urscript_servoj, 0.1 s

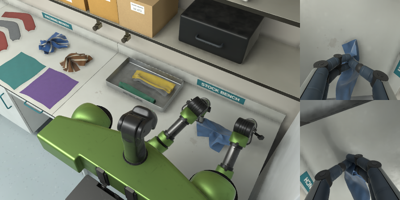R joints -3 21 105 -8 -78 -170, 653 -202 155, 14 0 -99, -98 14 -14, 0, tips 0 -4 144, 12 0 145, -12 4 147. L joints -23 24 99 -20 -78 -157, 645 35 158, 15 0 -99, 99 7 15, 0, tips 0 5 141, 12 -6 144, -12 -6 144. Torso joints 696. Base. Camera -272 -265 1437, 52 36 -77, 56 -83 -1
servoj([-0.0607, 0.3603, 1.8285, -0.1345, -1.3546, -2.9663]) # right
rq_move(255) # right
set_thumb([0.000, -0.004, 0.144]) # right
set_index([0.012, 0.000, 0.145]) # right
set_middle([-0.012, 0.004, 0.147]) # right
servoj([-0.3935, 0.4263, 1.7286, -0.3438, -1.3669, -2.7412]) # left
rq_move(255) # left
set_thumb([0.000, 0.005, 0.141]) # left
set_index([0.012, -0.006, 0.144]) # left
set_middle([-0.012, -0.006, 0.144]) # left
set_torso([0.696])
set_base([0.000, 0.000, 0.0000])

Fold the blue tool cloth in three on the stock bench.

servoj([-0.0929, 0.3930, 1.8683, -0.1477, -1.3700, -2.9589]) # right
set_thumb([0.000, 0.015, 0.133]) # right
set_index([0.012, -0.013, 0.138]) # right
set_middle([-0.012, -0.013, 0.138]) # right
servoj([-0.3652, 0.4415, 1.7883, -0.3379, -1.3760, -2.7828]) # left
set_thumb([0.000, -0.007, 0.136]) # left
set_index([0.012, 0.004, 0.139]) # left
set_middle([-0.012, 0.005, 0.139]) # left
